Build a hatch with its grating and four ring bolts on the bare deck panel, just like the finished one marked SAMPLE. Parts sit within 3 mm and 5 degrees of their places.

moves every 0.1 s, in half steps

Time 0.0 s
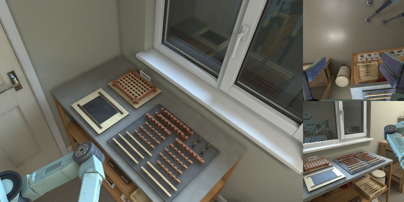C549 R458757280500600500442500582120e447721366

hold
B503499500
B512497500
B524494500
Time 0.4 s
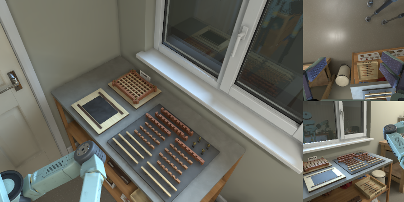C549 R461757281500600500443500582120e449721367

B536492500
B546489500
B554487500
B560485500
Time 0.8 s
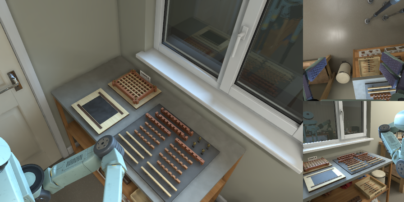C549 R477757288500600500443500582120e466721374

B565484501
B565484501
B564485500
B560486500
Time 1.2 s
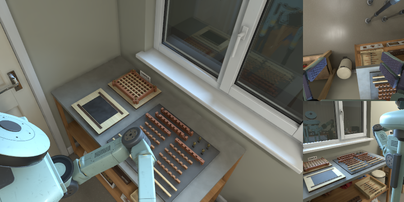C549 R506757299500600500442500582120e492721384

B555487500
B545489500
B536491500
B526494500
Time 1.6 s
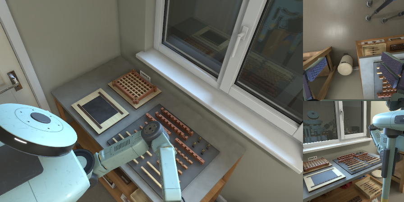C549 R524757306500600500442500582120e512721392

B514497500
hold
hold
hold
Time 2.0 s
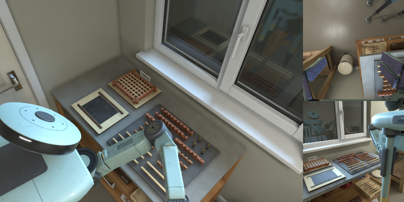C549 R525757307500600500442500582120e515721393

hold
hold
hold
R502502516500500500460
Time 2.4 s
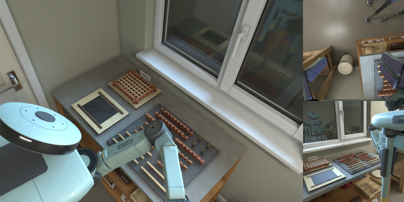C549 R526757307500600500442500582120e515721393

R504506537500498500460
R506512566500490500460
R508516587500484500460
R510518603500476500460
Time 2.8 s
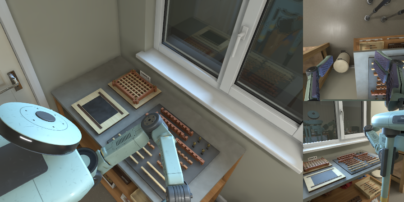C549 R527760322500600500436501577093e511724405

R510520609500468500460
R510520609501464501460
R512520610501462501460
R510520611501462501462
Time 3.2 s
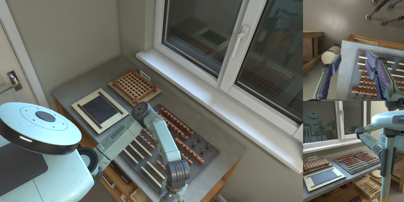C549 R530764345500600500418501557056e500728425

R510520611501464501500
R510520611501464501500
R510518609501464501500e421502560
R510518609501464501500e411486553
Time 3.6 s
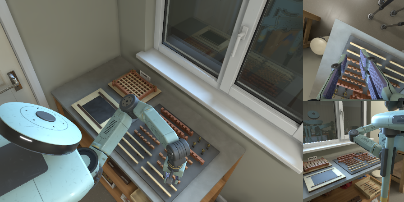C549 R532768366500600499407500537032e485732440

R509518610501464499500e415496546
R509520613501462499500e425512542
R512520610500464500500e434518534
R513520611501462501500e439516530
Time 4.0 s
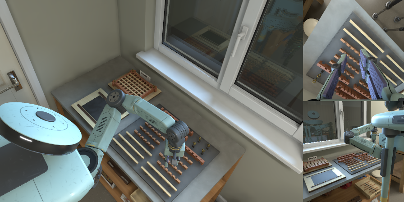C549 R534772389500600499401500511032e469733449

R510520611503464500500
R510520611501464499500
R510520611501464499500e447496513
R510520611501462501500e451480506
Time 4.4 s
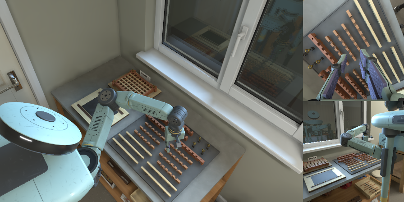C549 R536776413500600499401500484032e457735453

R510520611501462501500e460486504
R510522611501464499500
R512522607501464499500
R512524607501464499500
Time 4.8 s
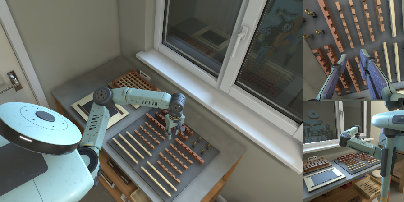C549 R538781436500600499409499458032e451735454

R512528610503464500500
R510534606503466500500
R511538602501468499500
R510542586501476499500
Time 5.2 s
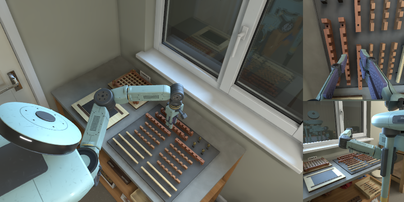C549 R540788459500600499423499437032e451739455

R508542568501486499500
R505536538501494499500
R505526515
R503510503
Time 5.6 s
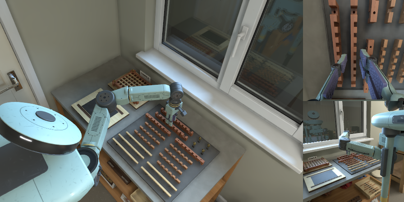C549 R541795469500600499427500431032e452743456

hold
R501500499
hold
hold
R500500500
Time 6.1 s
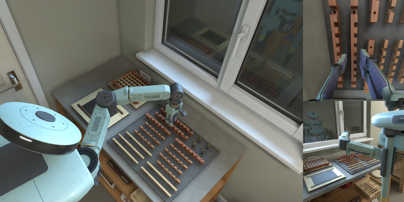C549 R541795469500600500427500432032e452743456

R500506500
R499516499
R499528499
R499536499
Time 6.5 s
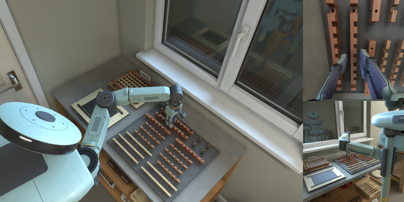C549 R541798469500600500427500432032e452745457

R500534500
R500524500
R500514500
hold
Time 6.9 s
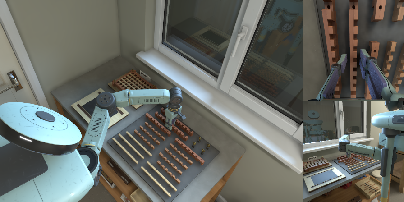C549 R541804469500600500427500432032e451747457

hold
R500500500500500500468
hold
hold
hold
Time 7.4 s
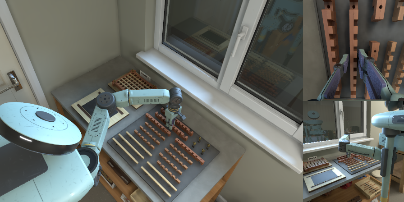C549 R541804469500600500427500432020e451747457

hold
hold
hold
hold
